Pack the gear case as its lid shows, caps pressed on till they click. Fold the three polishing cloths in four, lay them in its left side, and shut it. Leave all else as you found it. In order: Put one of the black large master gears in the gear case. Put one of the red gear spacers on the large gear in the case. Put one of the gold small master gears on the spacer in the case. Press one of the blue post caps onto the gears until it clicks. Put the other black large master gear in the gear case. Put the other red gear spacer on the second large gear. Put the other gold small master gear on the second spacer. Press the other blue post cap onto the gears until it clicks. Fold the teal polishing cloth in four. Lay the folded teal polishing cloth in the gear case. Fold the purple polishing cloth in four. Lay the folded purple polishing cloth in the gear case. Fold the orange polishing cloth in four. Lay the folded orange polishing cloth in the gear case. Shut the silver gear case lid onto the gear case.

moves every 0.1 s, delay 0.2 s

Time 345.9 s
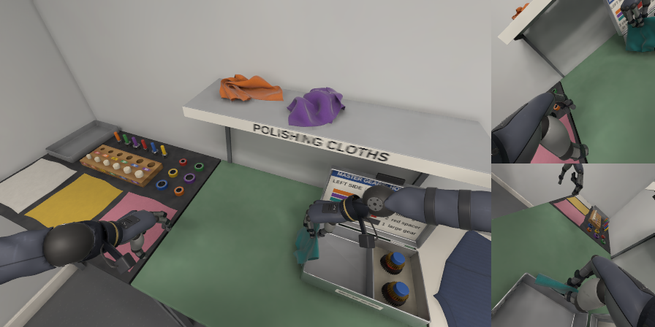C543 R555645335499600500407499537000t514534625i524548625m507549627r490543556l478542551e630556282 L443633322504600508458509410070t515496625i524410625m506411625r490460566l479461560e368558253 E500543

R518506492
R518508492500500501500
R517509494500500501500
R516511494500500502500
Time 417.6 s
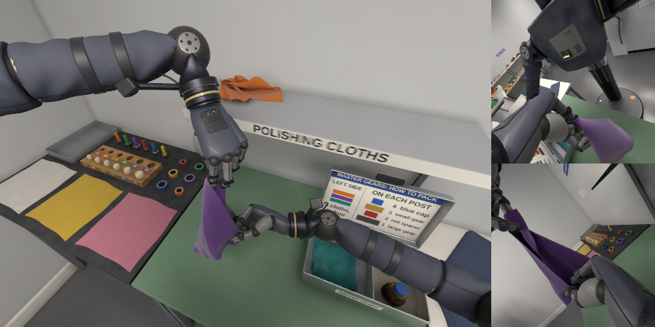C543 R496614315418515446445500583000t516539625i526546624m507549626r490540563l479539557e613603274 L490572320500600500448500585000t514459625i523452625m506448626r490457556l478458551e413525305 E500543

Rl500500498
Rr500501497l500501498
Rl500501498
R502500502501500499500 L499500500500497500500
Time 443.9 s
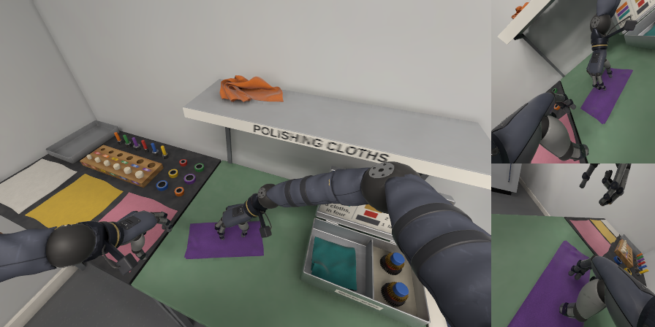C543 R492669346494600500400494497060t515509625i525584627m506584626r490540565l478540559e570572316 L443634322503600508458509409071t515496624i524410625m506410625r490460566l479461559e369554257 E500543

R494499500500499499500
R494500500
R494500500500499499500e494501500
R495500500e495502500
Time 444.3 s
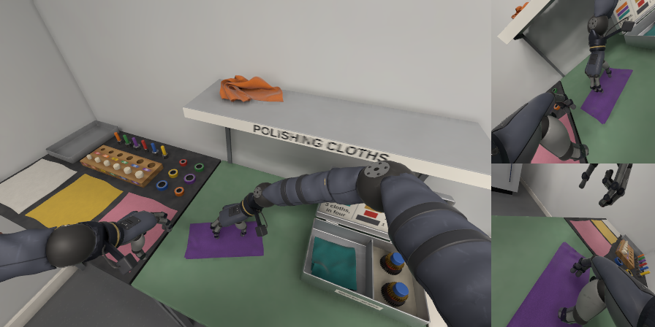C543 R490668346496600500400496496070t515505624i524589625m506590626r490540566l478539560e568571316 L443634322503600508458509409071t515496624i524410625m506410625r490460566l479461559e369554257 E500543

R495501500500500499500e494502500
R495502500500500499500e494502500
R496502500500500499500e494502500
R497502500e496502500
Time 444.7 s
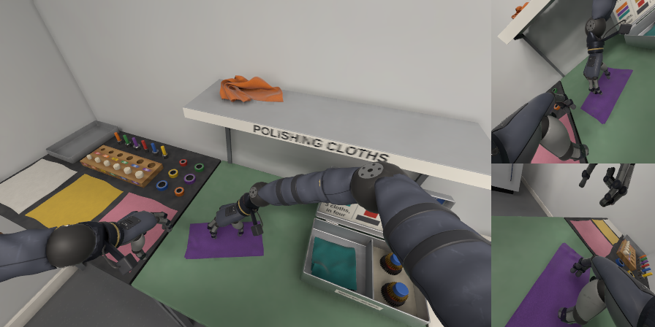C543 R487668346497600500400497495070t515505624i524589625m506590626r490540566l478539560e565572316 L443634322503600508458509409071t515496624i524410625m506410625r490460566l479461559e369554257 E500543

R497502500500499499500e497504499
R498502500e498505499
R499502500e499504499
R499502500e499504499
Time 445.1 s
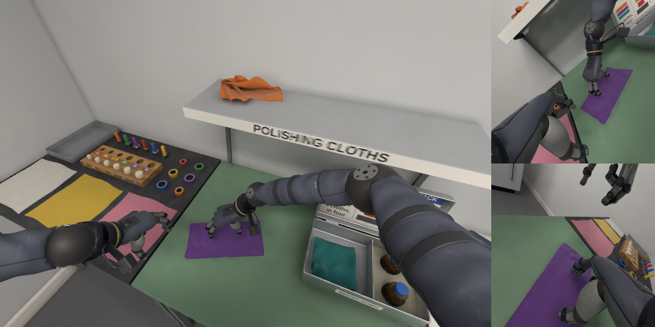C543 R486669346498600500400498494070t515505624i524589625m506590626r490540566l478539560e563573316 L443634322503600508458509409071t515496624i524410625m506410625r490460566l479461559e369554257 E500543

R500503500e499504499
R500503500e500503499
R500503500
hold
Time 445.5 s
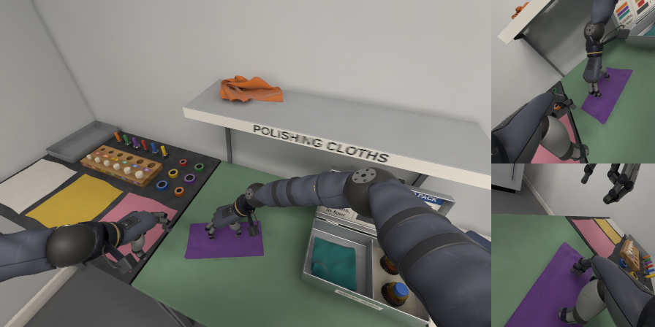C543 R486670346498600500400498494070t515505624i524589625m506590626r490540566l478539560e563575316 L443634322503600508458509409071t515496624i524410625m506410625r490460566l479461559e369554257 E500543

hold
hold
R500502500
R500504500
R500505499
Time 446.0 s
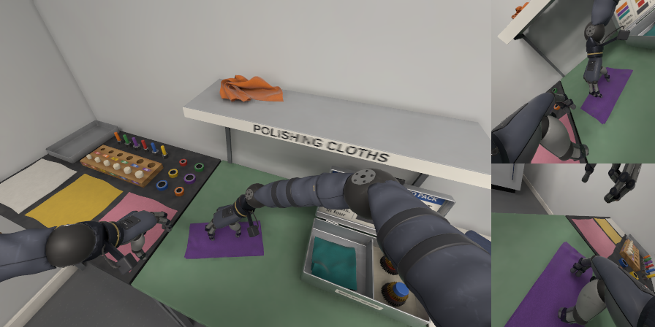C543 R486671346498600500400498494070t515505624i524589625m506590626r490540566l478539560e563575315 L443634322503600508458509409071t515496624i524410625m506410625r490460566l479461559e369554257 E500543

R501505500
R501505500
R500505499
hold
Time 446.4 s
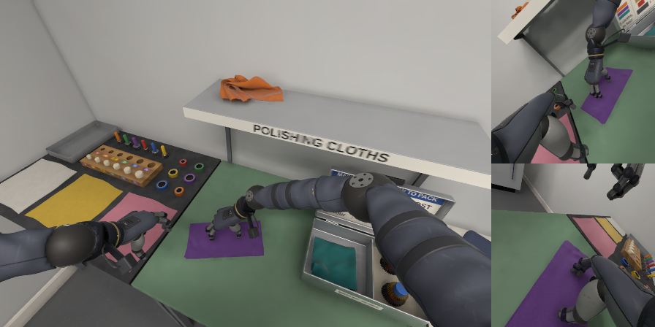C543 R486673346498600500400498494070t515505624i524589625m506590626r490540566l478539560e562577315 L443634322503600508458509409071t515496624i524410625m506410625r490460566l479461559e369554257 E500543

hold
R500503500500500500500
hold
Rt500507501i500496500m500496500
Rt500508500i500495500m500495500
R501504499t500507500i500495500
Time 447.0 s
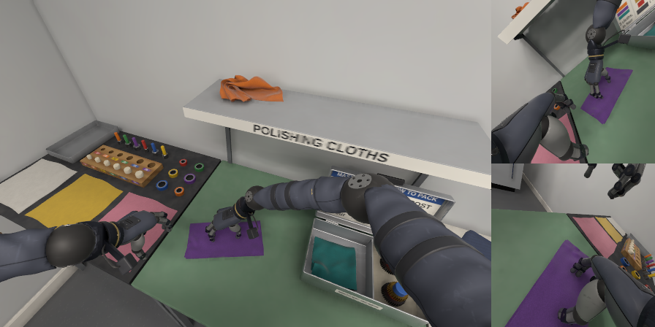C543 R486673346499600500400499495070t515504624i524589625m506589625r490540566l478539560e561578315 L443634322503600508458509409071t515496624i524410625m506410625r490460566l479461559e369554257 E500543

Ri500495500m500495500
Rt500506500i500495500m500495500
R500504500500500501500i500495500m500495500
Rt500506500i500495500m500495500
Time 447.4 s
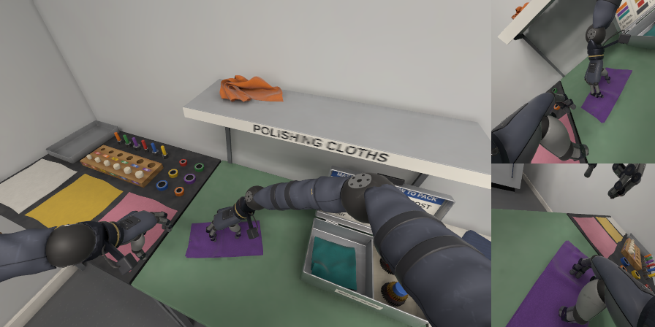C543 R486673346499600500400499495063t515507624i524584625m506585625r490540566l478539560e561577315 L443634322503600508458509409071t515496624i524410625m506410625r490460566l479461559e369554257 E500543

Ri500495500m500495500
Rt500506500i500495500m500495500
R500504499t500506500i500495500m500495500
Rt500506500i500495500m500495500
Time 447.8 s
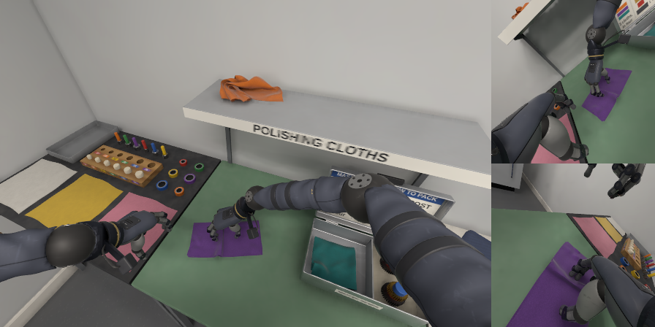C543 R486673347499600500400499495054t515509624i524578625m506578625r490540566l478539560e561578315 L443634322503600508458509410071t515496624i524410625m506410625r490460566l479461559e369554257 E500543

Ri500495500m500495500
Rt501506500i500495500m500496500
Rt501506500i500495500m500496500
Ri500495500m500496500
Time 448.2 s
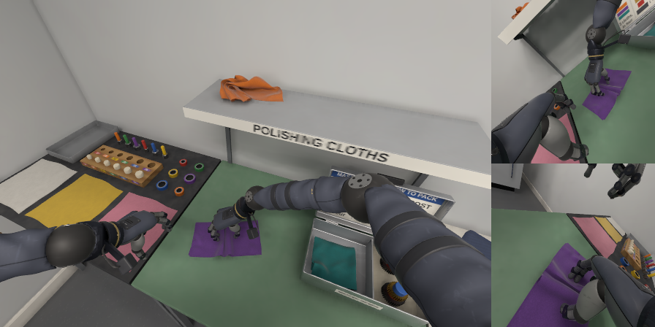C543 R486673346499600500400499495045t514512624i524572625m506572625r490540566l478539560e562578315 L443634322503600508458509409071t515496624i524410625m506410625r490460566l479461559e369554257 E500543

Rt501506500i500495500m500496500
R501504499i500495500m500496501
Rt500505501i500495500m500496501
R501504499500500501500t500505501i500494500m500495500
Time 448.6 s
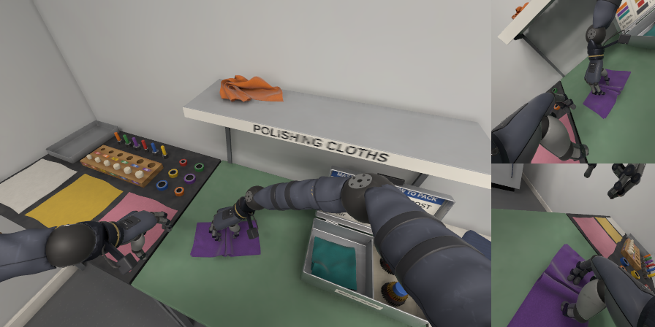C543 R486673346498600500400498495037t515515624i524567625m506567625r490540566l478539560e562578315 L443634322503600508458509409071t515496624i524410625m506410625r490460566l479461559e369554257 E500543

Rt500506501i500494500m500494500
Rt500507500i500494500m500494500
Rt500508500i500494500m500495500
Rt500509500i500494500m500494500
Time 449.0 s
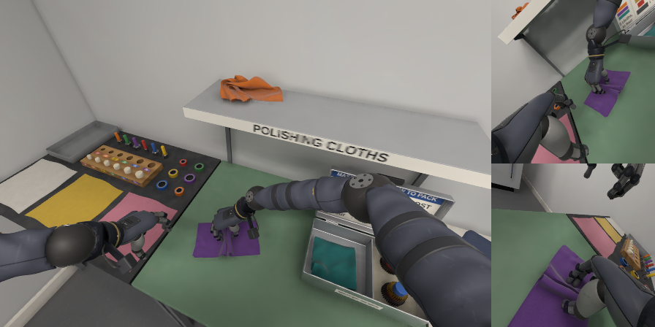C543 R486673346498600500400498495029t515518625i524561626m506562626r490540566l478539560e562578315 L443634322503600508458509409071t515496624i524410625m506410625r490460566l479461559e369554257 E500543

Rt501509500i500494500m500494500
Rt501509499i500493499m500494499
Rt501505499i500493498m500494499
Rm500494499
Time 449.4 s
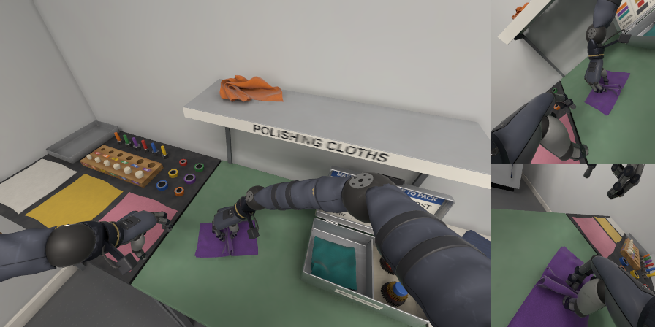C543 R486673347498600500400498495014t514525625i524553626m506554626r490540566l478539560e562577315 L443634322503600508458509409071t515496624i524410625m506410625r490460566l479461559e369554257 E500543

R500505499t501509498i499498499m500498499
Rt502520495i497494498m499495496r500500498l501501498
Rt503530490i496490496m498491494r500500497
Rt503529489i496488494m498489493l501501497
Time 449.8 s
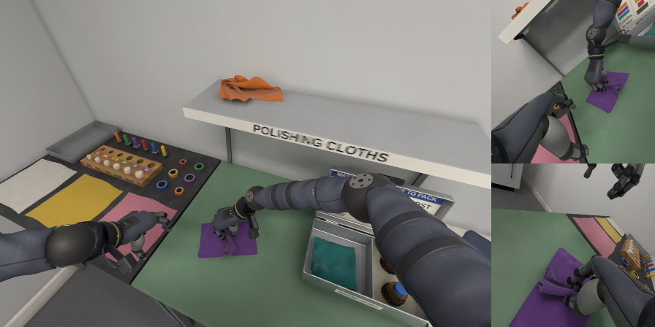C543 R486673346498600501400498495006t514527625i524548625m507549625r490540566l478539560e562578315 L443634322503600508458509409071t515496624i524410625m506410625r490460566l479461559e369554257 E500543

Ri496487494m500488494r500500497
Rt504527489r500500497l500500498
Rl500500498
Rt504528489i499484493r500500497l500500498
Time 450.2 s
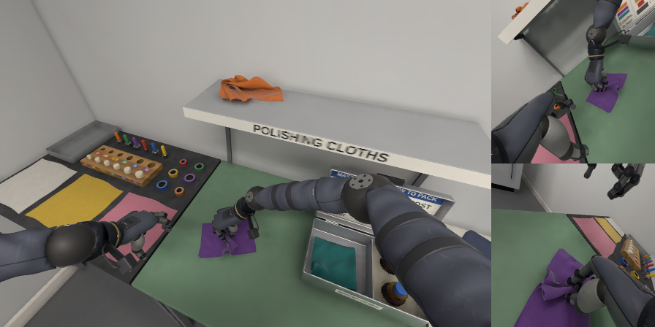C543 R486673346498600500400498495000t514534624i523548625m507549624r490541562l479540557e562578315 L443634322503600508458509409071t515496624i524410625m506410625r490460566l479461559e369554257 E500543

Rm500489494l500501498
R501502500m500488493r500501497l500501498
R501497499m500487493l500501498
R501490499i494487494l500501498
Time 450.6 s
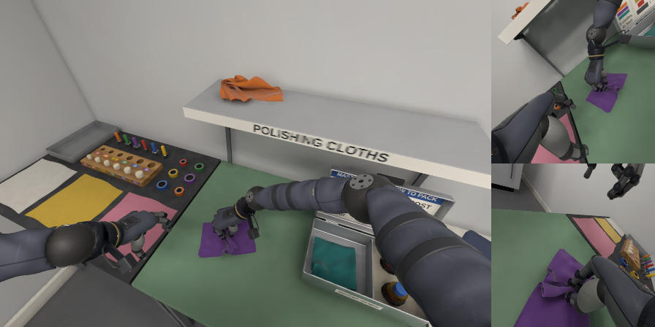C543 R486673346497600500400497495000t515533624i524547625m505548624r491540559l479540554e562578315 L443634322503600508458509409071t515496624i524410625m506410625r490460566l479461559e369554257 E500543

R501482500t503529488r499501498
R500477500
R500476499i496486493r499501499l500500499
R500475499499501500500r500501499
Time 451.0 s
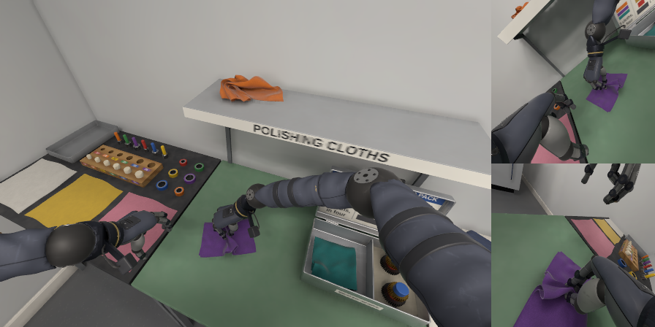C543 R486669346497600500400498495000t514533624i523547625m505547624r490542557l478542552e564574316 L443634322503600508458508409071t515496624i524410625m506410625r490460566l479461559e369554257 E500543

R501474499499502499500
R503473498500503499500r500501500e509477503
R505473497500504499500e514479501
R506475496500504499500e511479501
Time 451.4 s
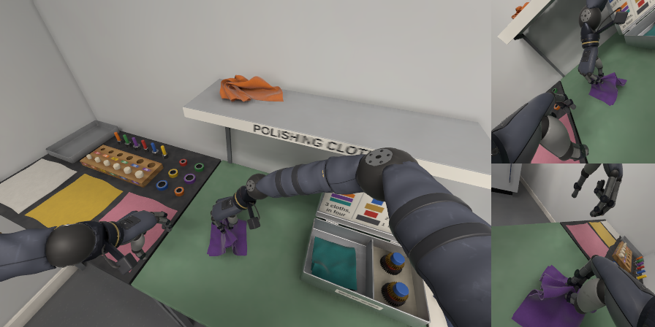C543 R486658346498600500400498497000t515534624i524548625m505547625r490543556l478542551e566563318 L443634322503600508458509409071t515496624i524410625m506410625r490460566l479461559e369554257 E500543

R506481496500504499500e510483500
R507487496500504499500e510485499
R509491497500505499500e509487499
R511494497499505500500e508485498
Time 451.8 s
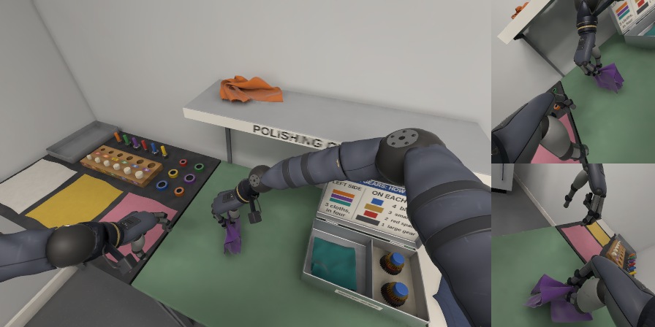C543 R488648344500600500400499503000t515534624i524548625m505547625r490543556l478542551e571555318 L443634322503600508458509409071t515496624i524410625m506410625r490460566l479461559e369554257 E500543

R514495498499505500500e508484498
R516495498500505500500e508485498
R517495497500506500500e511486497
R519496498500506500500
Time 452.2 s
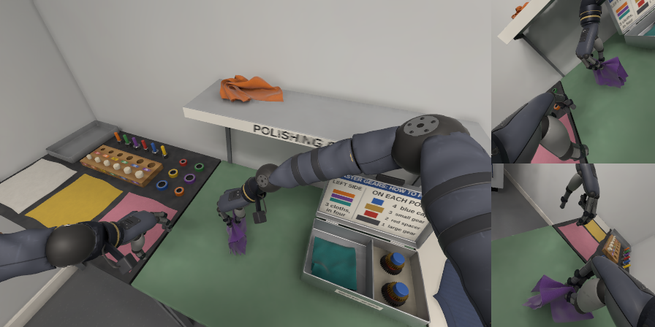C543 R492645343500600500400500509000t515534624i524548625m505547625r490543556l478542551e575548318 L443634322503600508458509409071t515496624i524410625m506410625r490460566l479461559e369554257 E500543

R521496498500505500500
R524497498500505499500
R525497498500506499500
R527497498500506500500
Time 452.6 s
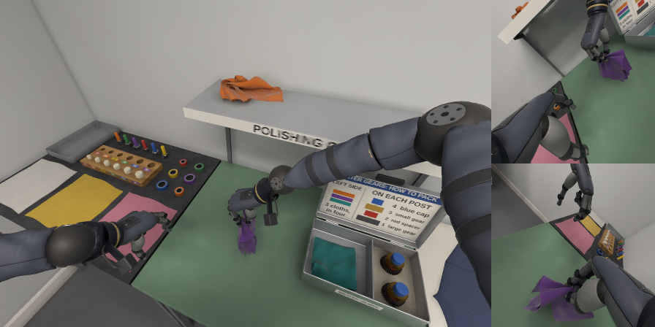C543 R500643342500600500402500518000t515534624i524548625m505547625r490543556l478542551e580542316 L443634322503600508458509409071t515496624i524410625m506410625r490460566l479461559e369554257 E500543

R528497498500505500500
R530498499500505500500
R531499499500505500500
R531499499499505500500
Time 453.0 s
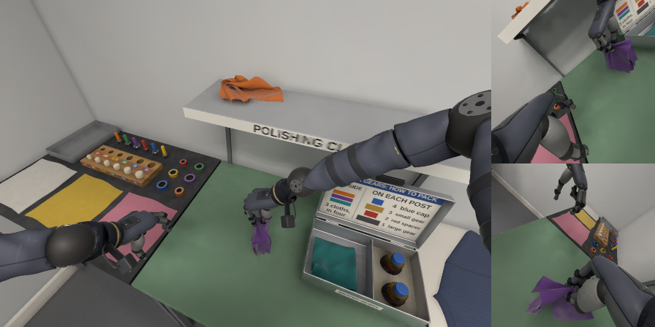C543 R513641341500600500404500527000t515534624i524547625m505547625r490543556l478542551e587537313 L443634322503600508458509409071t515496624i524410625m506410625r490460566l479461559e369554257 E500543

R528499499499504500500
R524500500500504500500
R519500500500503499500
R514500499500502499500
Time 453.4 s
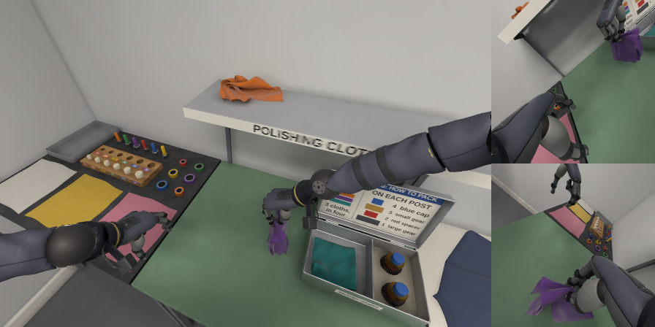C543 R525641341500600500406500533000t515534624i524547625m505547625r490543556l478542551e598535309 L443634322503600508458509409071t515496624i524410625m506410625r490460566l479461559e369554257 E500543

R507500499
R502500500
hold
hold
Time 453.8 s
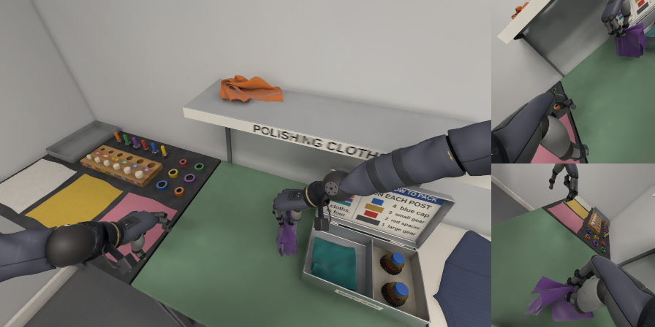C543 R533641341500600500407500537000t515534624i524547625m505547625r490543556l478542551e602535306 L443634322503600508458509409071t515496624i524410625m506410625r490460566l479461559e369554257 E500543

hold
hold
hold
hold
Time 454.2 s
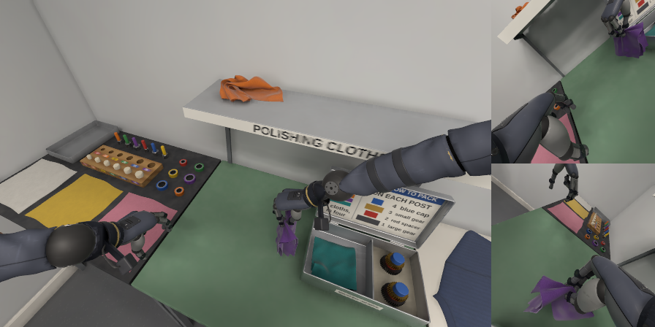C543 R533641341501600500407500537000t515534624i524547625m505547625r490543556l478542551e602535306 L443634322503600508458509409071t515496624i524410625m506410625r490460566l479461559e369554257 E500543

hold
hold
hold
R507502499
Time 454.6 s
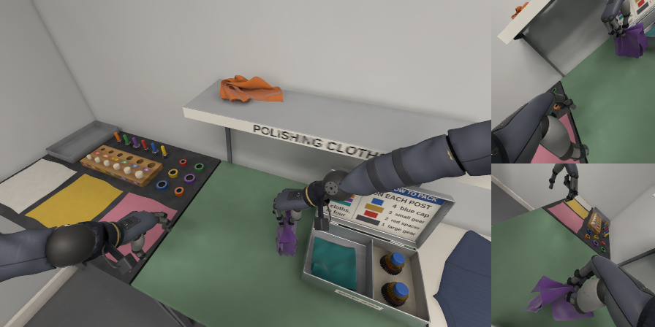C543 R533641341501600500407501537000t515534624i524547625m505547625r490543556l478542551e602535306 L443634322503600508458509409071t515496624i524410625m506410625r490460566l479461559e369554257 E500543

R513505497
R516507496
R518506495
R518506495
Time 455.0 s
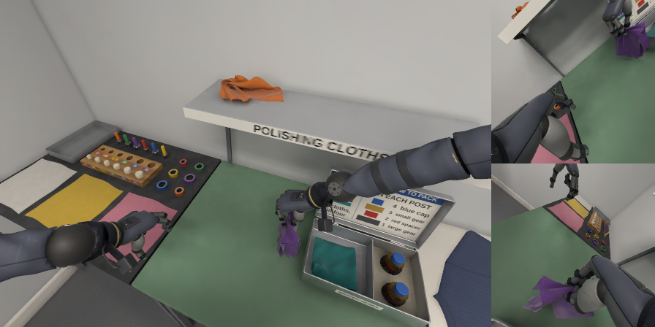C543 R535642341501600500407501537000t515534624i524547625m505547625r490543556l478542551e605536305 L443634322503600508458509409071t515496624i524410625m506410625r490460566l479461559e369554257 E500543

R517506495
R517505494
R518504494500500501500
R518504493
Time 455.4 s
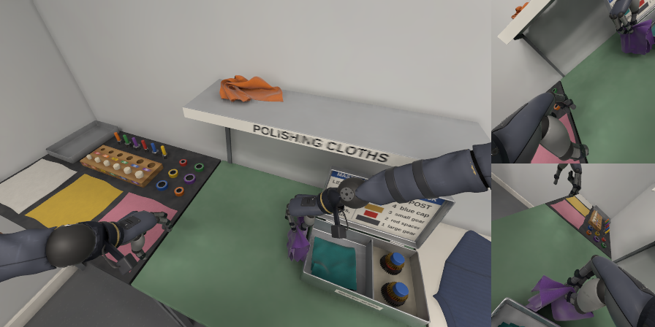C543 R543645339500600500407500537000t515534624i524547625m505547625r490543556l478542551e612540301 L443634322503600508458509409071t515496624i524410625m506410625r490460566l479461559e369554257 E500543

R518503492500500501500e521512481
R518502492e522516478
R518503492501500501500e521517477
R518502493e520516476
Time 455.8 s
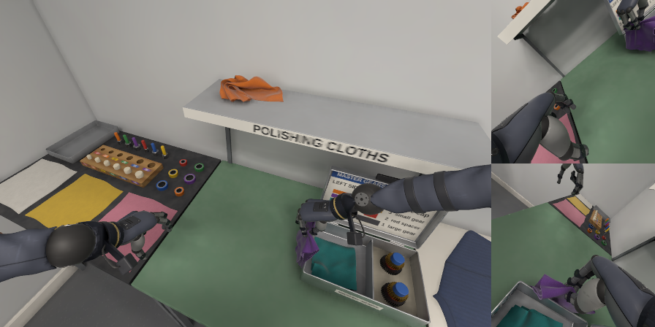C543 R551647336499600500407499537000t515534624i524547625m505547625r490543556l478542551e620545294 L443634322503600508458509409071t515496624i524410625m506410625r490460566l479461559e369554257 E500543

R518502493500500501500e518514477
R518504492500500502500e515514477
R517505493e513514478
R517507493501500501500e510511482
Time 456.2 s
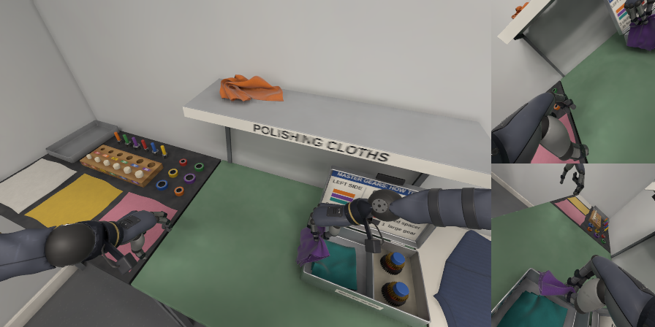C543 R558647333498600501407498537000t515534624i524547625m505547625r490543556l478542551e629551283 L443634322503600508458509409071t515496624i524410625m506410625r490460566l479461559e369554257 E500543

R517509494501500501500
R516510494500500502500
R515510493500500502500
R516510493501501502500
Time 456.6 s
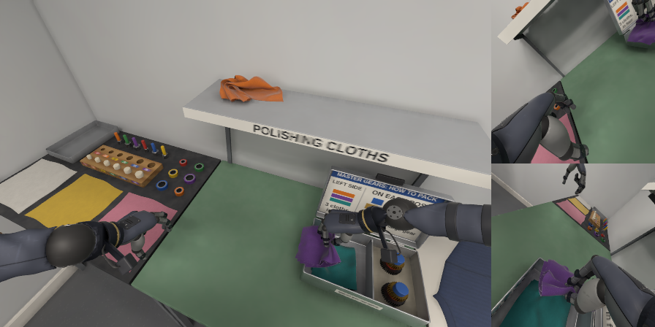C543 R566650330496600502407495537000t515534624i524547625m505547625r490543556l478542551e634556275 L443634322503600508458509410071t515496624i524410625m506410625r490460566l479461559e369554257 E500543

R516509493
R516509493501500502500
R516509494
R515511494501500501500
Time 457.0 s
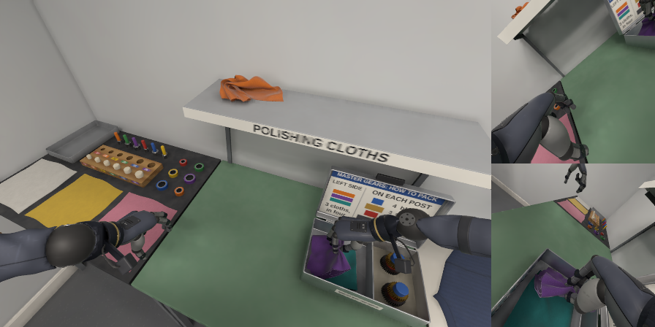C543 R573655327493600503408492537000t515534624i524547625m505547625r490543556l478542551e636560269 L443634322503600508458509409071t515496624i524410625m506410625r490460566l479461559e369554257 E500543

R513512495500500501500
R510513495500500501500
R508512496
R506511497
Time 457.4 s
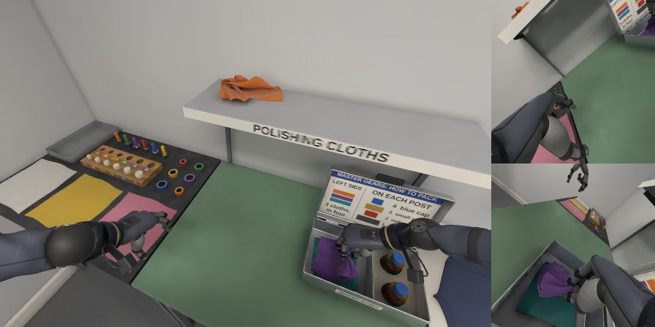C543 R580659324491600504408490537000t515534624i524547625m505547625r490543556l478542551e638563265 L443634322503600508458509409071t515496624i524410625m506410625r490460566l479461559e369554257 E500543

R504509498
R502505499
hold
hold
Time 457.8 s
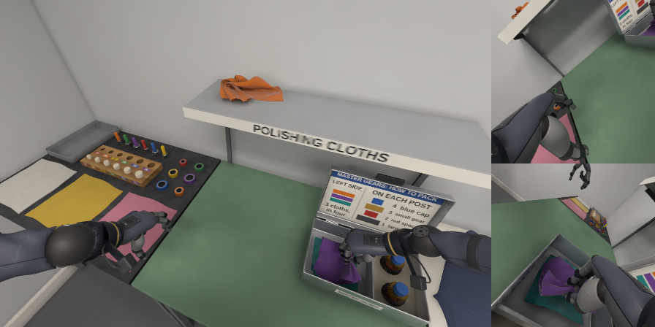C543 R582664323490599504408489537000t515534624i524547625m505547625r490543556l478542551e638565264 L443634322503600508458509409071t515496624i524410625m506410625r490460566l479461559e369554257 E500543

hold
Rt503524491i497491496m500492495r500500501l500500501
Rt501503499i501510502m502512501r500499502l500500503
Rt500479501i501532502m501534502r500499505l501498506
R500500500t500469501i502540501m500536501r500498505l501498507
Rt500470500i500530498
